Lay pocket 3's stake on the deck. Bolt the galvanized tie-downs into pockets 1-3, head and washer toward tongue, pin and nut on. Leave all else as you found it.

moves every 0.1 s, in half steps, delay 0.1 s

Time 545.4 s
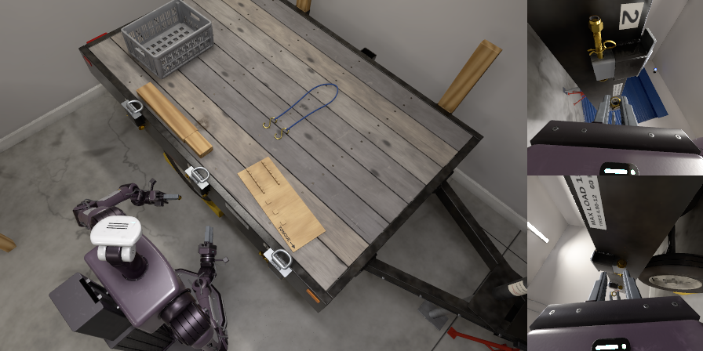C562 R448907396501479598524595521028e464875268 L409905434597477493476405477018e329853388

L497502501497500501500
hold
hold
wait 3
L503498497
hold
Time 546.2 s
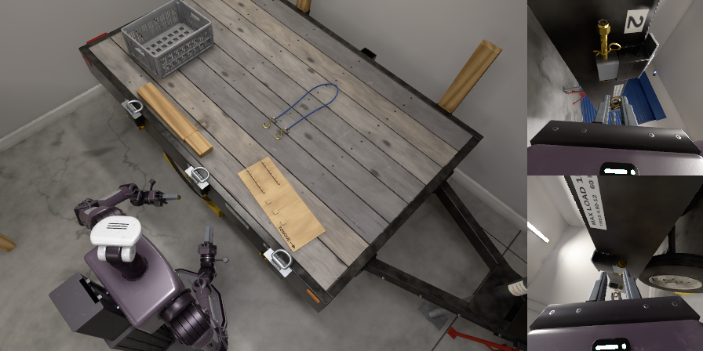C562 R448907396501479598524595521028e464875268 L409906434597478494477405480018e330853389

hold
hold
B500502500
B500507500
L499498497 B501513500
B501518500
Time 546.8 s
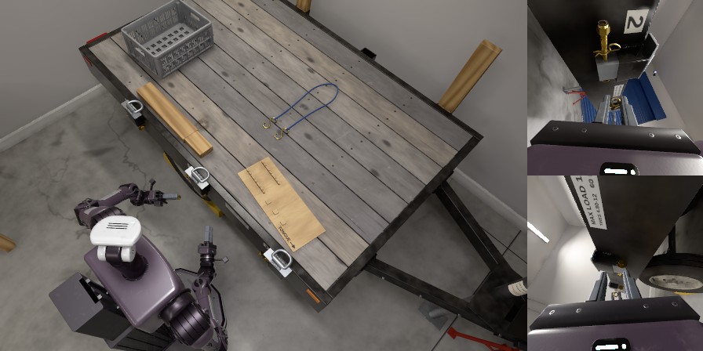C562 R448907397501478598524595521028e463875269 L408906435597478494477405480018e329853390

B502524500
B502529499
B502534499
B502539499
B503544499
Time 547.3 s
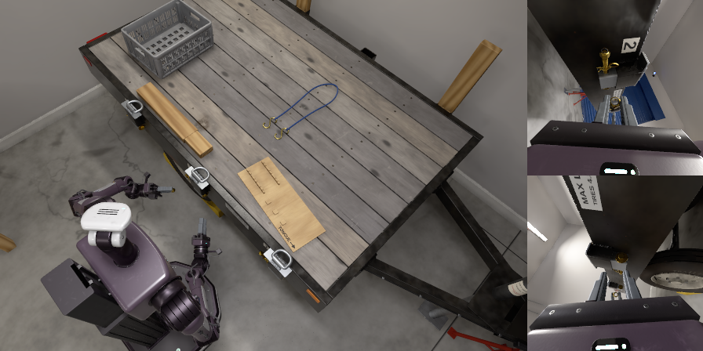C562 R439907408501479598524595521028e454875280 L399906446597478494477405480018e320853401

B503548499
B503551500
B503555500
B503558499
B504561498
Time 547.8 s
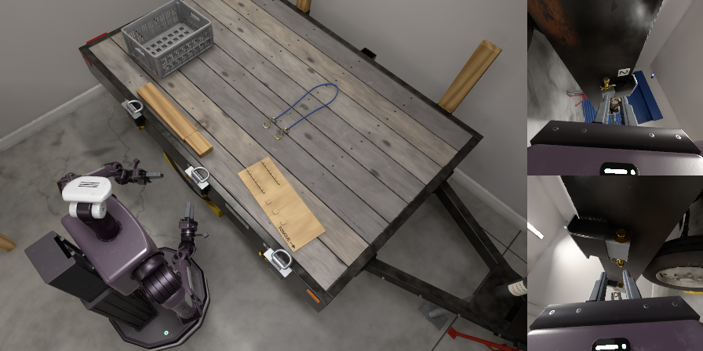C562 R421907429501479598524595521028e436875300 L382906467597478494477405480018e302853422

B504562499
B504564499
B504565499
B504566499
B504566499
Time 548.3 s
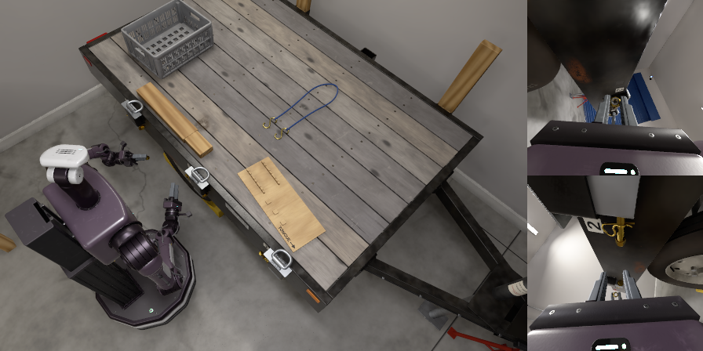C562 R396907459502479598524595520028e409875333 L357906497597478493477405480018e275853455

B504566499
B504564499
B504563499
B503561499
B503558499
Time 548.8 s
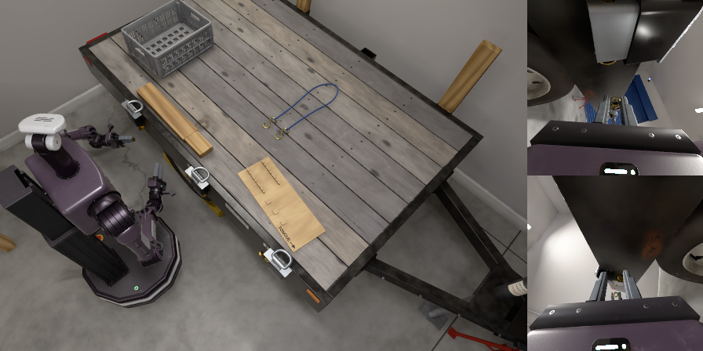C562 R376907484502479598524595520028e390875355 L337906522597478493477405480018e257853478

B503555499
B503552499
B503549499
B503544499
B503540499
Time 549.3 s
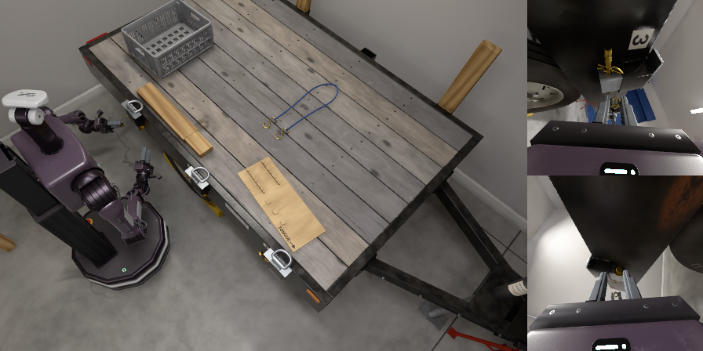C562 R356907507502479598524595520028e370875378 L318906546597478493476405480018e238853502

B502535499
B502530500
B501524500
B501519500
B501514500
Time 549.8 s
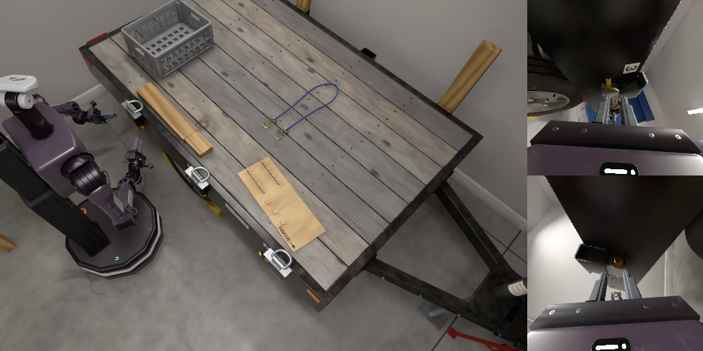C562 R345907522503479598524595520028e358875393 L306906560597478492476405480018e226853516

B501508500
hold
hold
hold
hold
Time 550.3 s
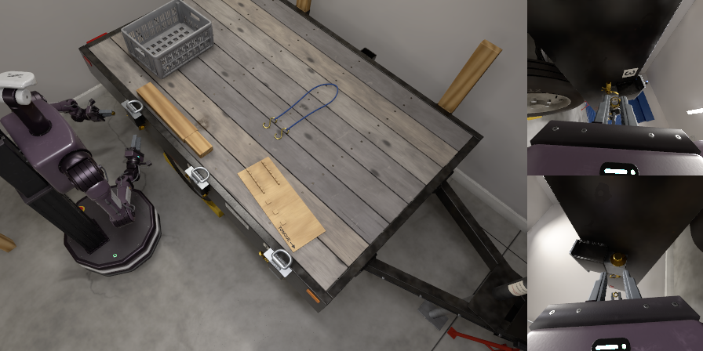C562 R343907525503478598524595520028e356875396 L304906563597478492477405480018e224853519

hold
hold
hold
R506498506 L503496499497500503500
R514496515499500502500 L508494501493500508500
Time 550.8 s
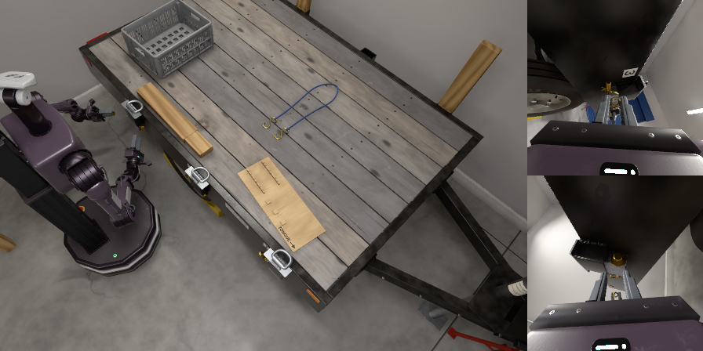C562 R343907525503479598524595520028e356875396 L304906563597478492476405480018e224853519

R522492529498502506500 L514490503488500515500
R529492540496502505500 L518486508483500519500
R521492537 L520486509479502524500
R511492529499502502500 L524488510476502528500
R505494523 L523492512475500529500
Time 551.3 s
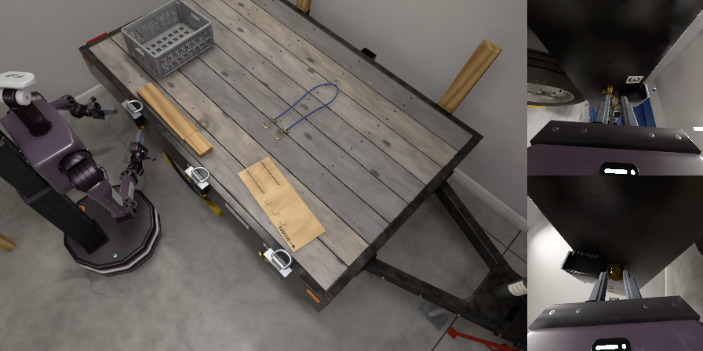C562 R348906533504480598522596518028e357875402 L308904565599492494492401494018e221854513

R500494517500500500500 L524496510477500528500
R499496508 L524498510477500528500
L524502510475500529500
L522506510476500528500
L520508509476502528500
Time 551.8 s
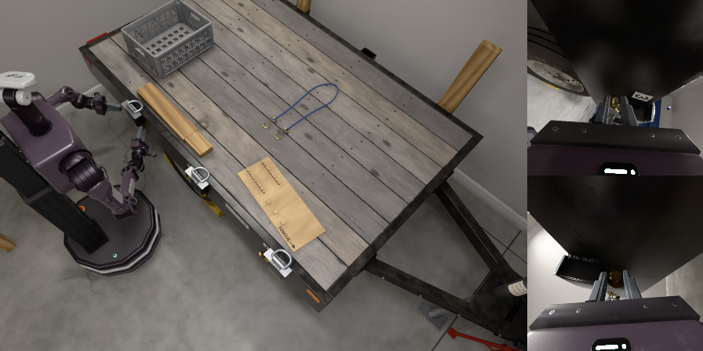C562 R349905537505481598521596518028e356875405 L315903569598519492520404518018e222856511

L517510506479502524500
L514508503483500519500
L514504496489500513500
L512500489495500507500
L507500492
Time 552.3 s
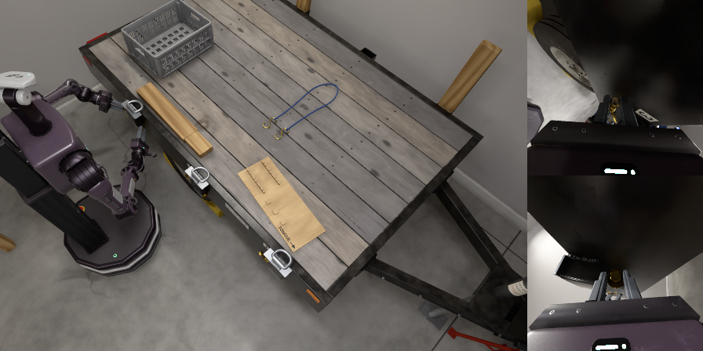C562 R349905537505481598521596518028e356875405 L320906570592536486539414535018e224855516

hold
hold
hold
R500498500500500500472
hold
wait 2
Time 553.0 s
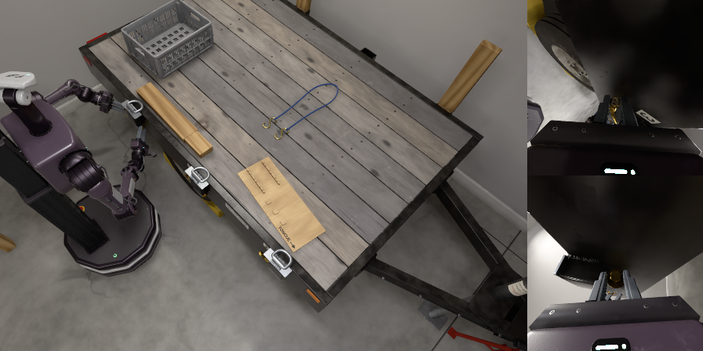C562 R349905537505481598521596518028e356875405 L321906570592537486539415535018e225856516

hold
hold
L501498496
L506500494503502497500
L509500493
L507500492501502496500
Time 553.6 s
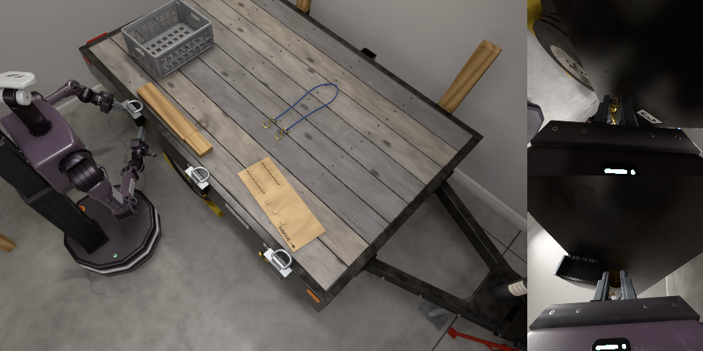C562 R349905537505481598521596518018e356875405 L322907569592536486539414534018e225856516

L508498490
L508498490
L508496490
L508498490
R497498501497498503500 L508498490506500494500
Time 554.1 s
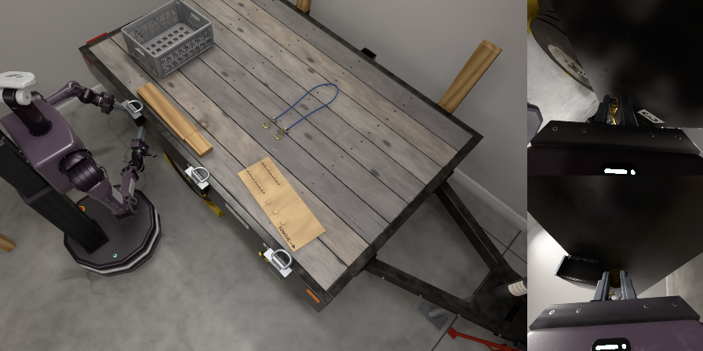C562 R349905537505480598521596518018e356875405 L322907568593535486538414533018e225856515

R496498501492498510500 L507496492514500484500
R496498501486500516500 L507496492523502472500
R495498502482500521500 L505496493532502462500
R495498502481498523500 L505496491535502459500
R495498502481498525500e510498489 L505496491536502457500
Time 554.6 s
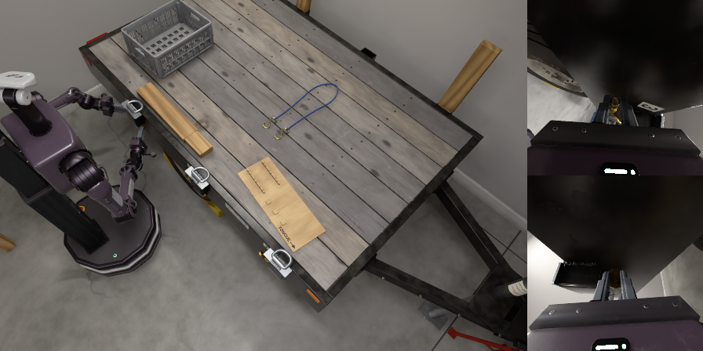C562 R349906537507494600508600506018e357875401 L323906568599514492515402514018e226858512

R495498502480498527500 L505494491538502458500
R495498502480498527500 L507494492538502458500
R493498502480498527500 L507496492536502457500
R493498502480498527500 L505496493536500457500
R493498502481498523500 L505496493535500461500
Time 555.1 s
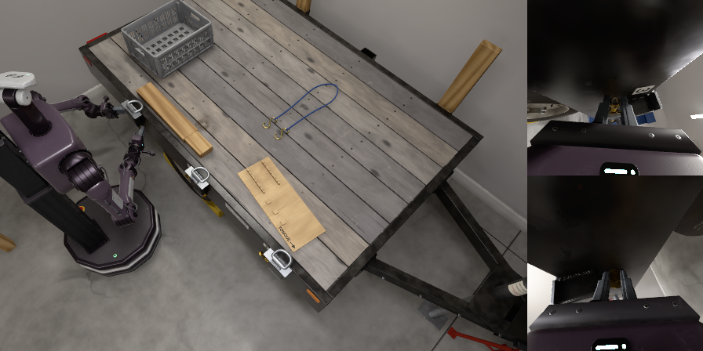C562 R349906537506516599484598485018e358874397 L323905568597477490475405480018e234859522

R495498502486498521500 L505496493529500470500
R494498504491496514500 L499496496520500479500
R496498505497494508500 L495494502510498491500
R499498504501494503500 L492496504503496499500
R500498500
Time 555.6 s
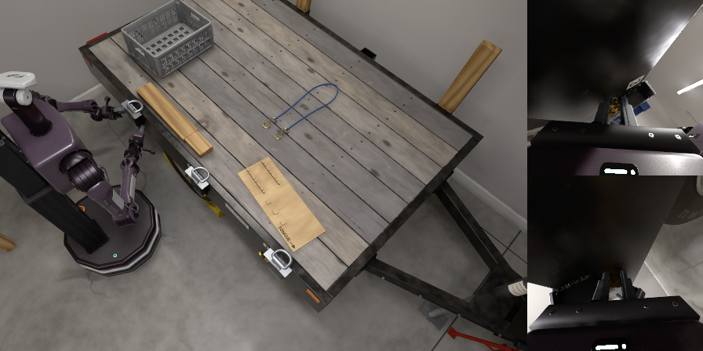C562 R349906538501526597473593475018e359874396 L322905568590460486458418462018e244858531

L498498499
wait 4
R501498498
hold
hold
R503498499513500486500
R503496499528500469500e501500509 L497498501
R503496499540500457500 L495498502
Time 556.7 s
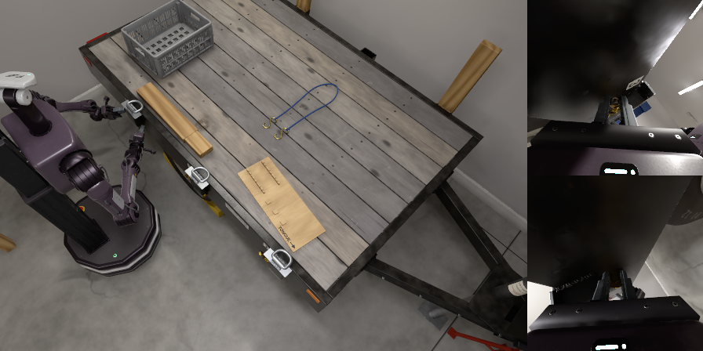C562 R349906538501522598477595479018e360874396 L322905568591460486458418462018e243858530

R500496500547500449500 L495496502
R499496497544500454500 L497496501
R499496497531500464500 L497498501
R499496497517500481500
R499498497506500494500
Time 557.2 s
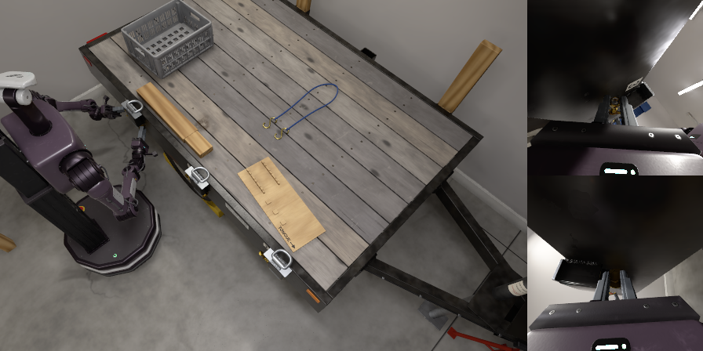C562 R349905538502483599518597516018e358875404 L321905570591460486458418462018e244858531

hold
hold
L501498498489500513500
L503500499476500528500
L501500496466500537500e443504451
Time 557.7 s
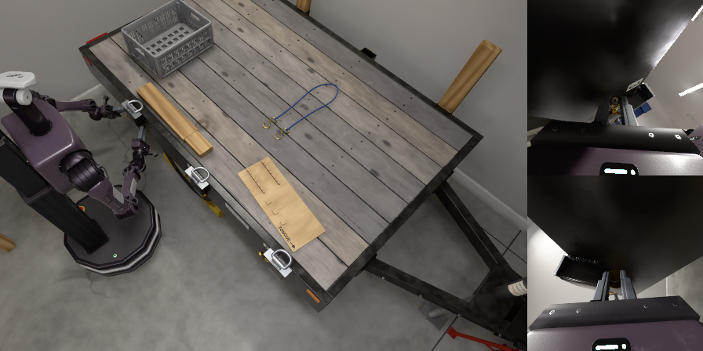C562 R349905538502481598521596518018e357875405 L321905570592463488461415465018e242857530

L501502496460500543500
L499502497458500549500e451508434
L498502499455500550500
L497502501454500552500
L498502499455500550500
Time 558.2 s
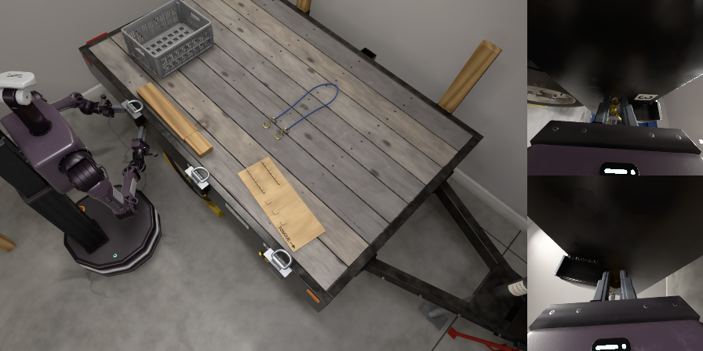C562 R349905538502481598521596518018e357875405 L321906569600502495502400502018e228859514

L498502499461500544500
L499502497469500536500
L501500498480500521500
hold
hold
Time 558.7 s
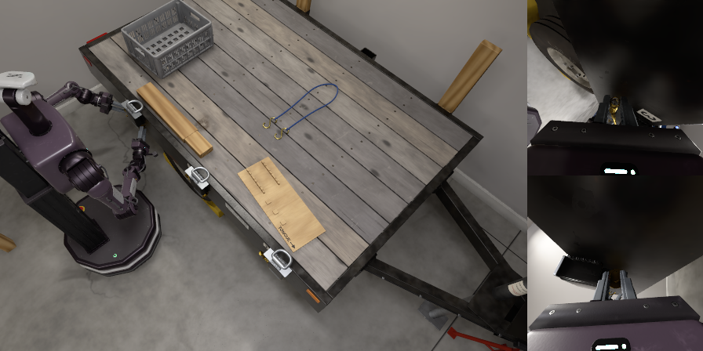C562 R349905538502481598521596518018e357875405 L321907569593535489536413534018e225857514

L499498497
hold
hold
hold
L501498498499500504500
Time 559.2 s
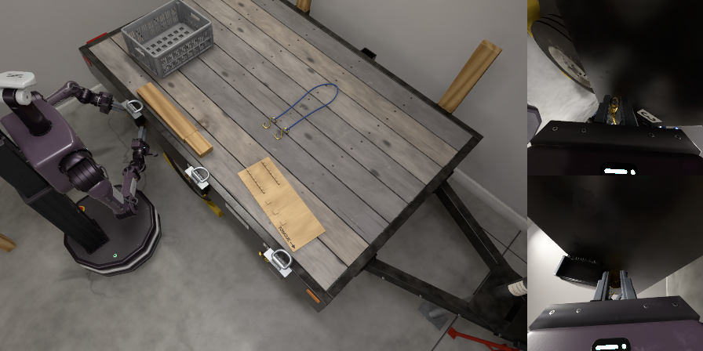C562 R349905538502481598521596518018e357875405 L320907569593535488537413534018e225857514

L501498496496500505500
L501496496494500506500
L499498496493500508500
L499498496493500508500
L502498494493500508500
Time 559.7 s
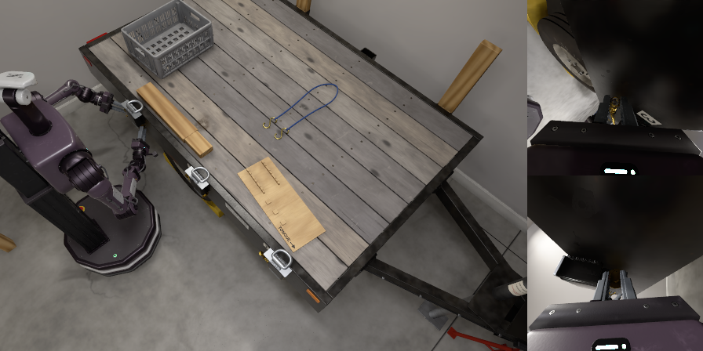C562 R349905538502481598521596518018e357875405 L321907569591539487541417538018e225857515

L502498494493500508500
L502498494493500508500
L501498496493500508500
L499498496493502508500
L500498494493502508500
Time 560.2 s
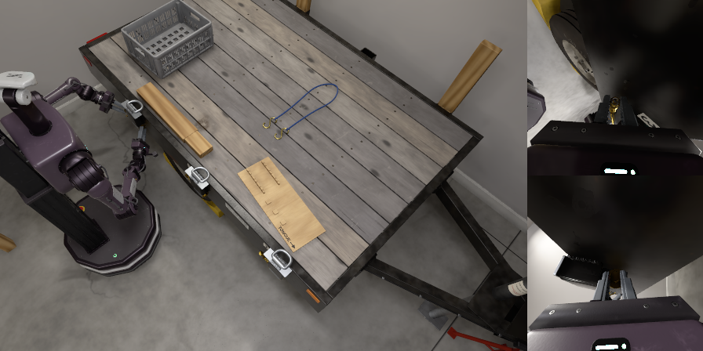C562 R349905538502481598521596518018e357875405 L321907568588545484547424544018e226856516

L502498494494500506500
L505498493497500503500
L505498491499500502500
L506496489
L506496489
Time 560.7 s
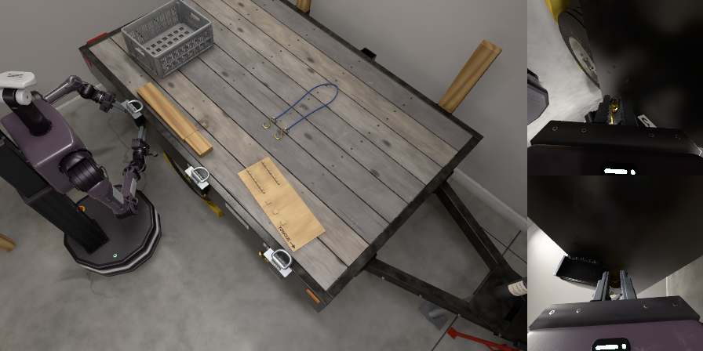C562 R349905537502481598521596518018e357875405 L322907567585549481551428547018e226856518

R497498501496500505500 L505496491508500490500
R497498503490500509500 L505496493518500479500
R495498502485500514500 L505498491528502467500
R495498502483500519500e509500486 L507496492535502461500
R495498502481500523500 L505496491538502458500e501512479
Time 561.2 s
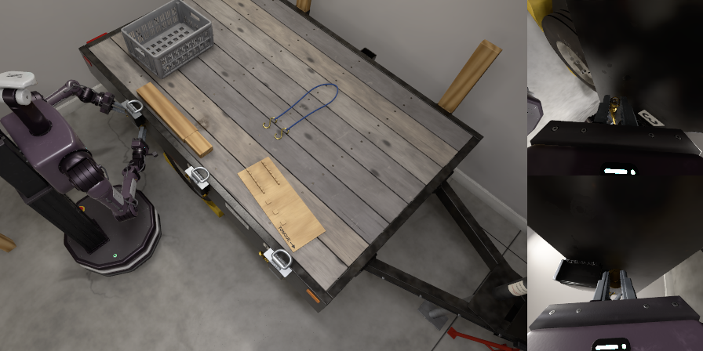C562 R350905537504488599514598512018e358875402 L322906567592538488540416537018e225858512

R495498502481498523500 L505496493539502456500
R495498502481498523500 L505498493539502456500
R495498502481500523500 L505496493539500456500
R495498502481500523500 L506496494539500456500
R495498502481498523500 L507496492540502459500
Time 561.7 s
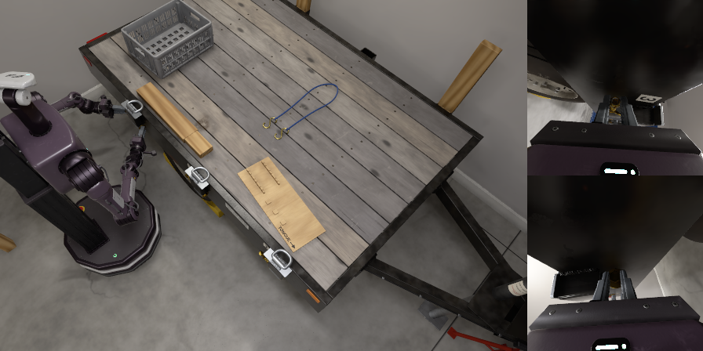C562 R350906537505508600494600493018e360874398 L322905567600501495501400503018e228860511

R497498501481498523500 L504494495540500459500
R496498501483498524500 L502494494538500458500
R495498502485500520500 L501494496534500463500
R496498501488500517500 L501494498528500469500
R497498501 L496494501517500483500
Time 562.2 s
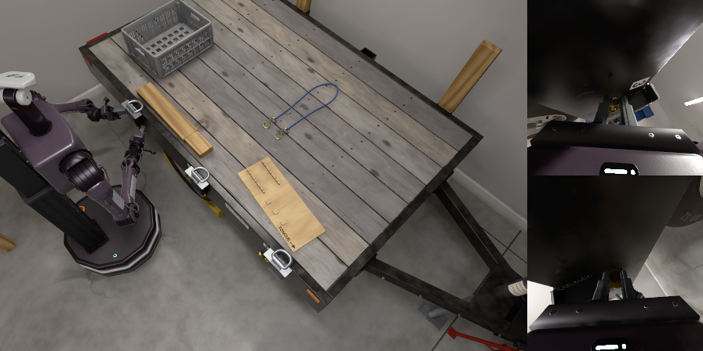C562 R349906537501527596474593475018e360874396 L323905567593466489464412468018e239859527

R497498501499498504500 L492494506506500494500
L492496506
hold
hold
L494496504501498498511
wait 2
